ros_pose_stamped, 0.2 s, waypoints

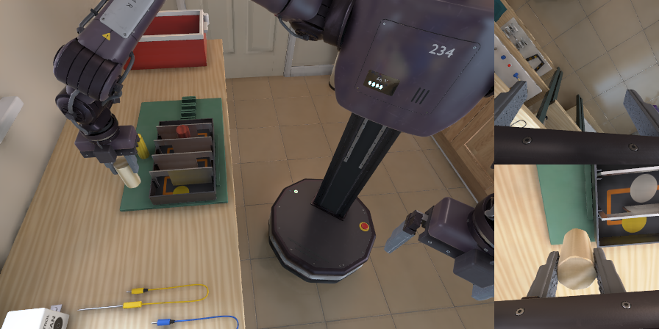R 527 -471 973, 1 0 -100, -61 79 -1, 37. L 451 149 1107, 0 0 -100, 0 100 0, 110. Base. Camera 690 -22 1500, -50 -31 -80, -54 84 1
right_pose: {position: {x: 0.5274, y: -0.4712, z: 0.9728}, orientation: {x: -0.324, y: 0.946, z: -0.002, w: 0.003}}
right_gripper: {position: 0.0371}
left_pose: {position: {x: 0.4512, y: 0.1486, z: 1.1070}, orientation: {x: 0.000, y: -1.000, z: -0.001, w: 0.001}}
left_gripper: {position: 0.1100}
base: {forward: 0.0000, left: 0.0000, turn_left: 0.000}

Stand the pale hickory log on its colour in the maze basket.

right_pose: {position: {x: 0.4968, y: -0.4567, z: 0.9996}, orientation: {x: -0.324, y: 0.946, z: -0.002, w: 0.002}}
right_gripper: {position: 0.0005}
left_pose: {position: {x: 0.4512, y: 0.1484, z: 1.1071}, orientation: {x: 0.000, y: -1.000, z: -0.001, w: 0.001}}
base: {forward: -0.0001, left: -0.0001, turn_left: 0.000}
